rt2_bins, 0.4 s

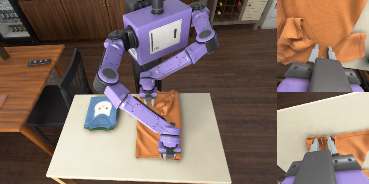R 590 -275 19, 0 0 -100, -51 -86 -1, 30. L 275 -201 18, -1 0 -100, -51 -86 0, 30. Base. Camera 856 -489 894, -60 24 -76, 46 88 -9

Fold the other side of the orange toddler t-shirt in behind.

0 128 129 128 128 128 128 173 128 128 129 128 128 128 173 128 128 128
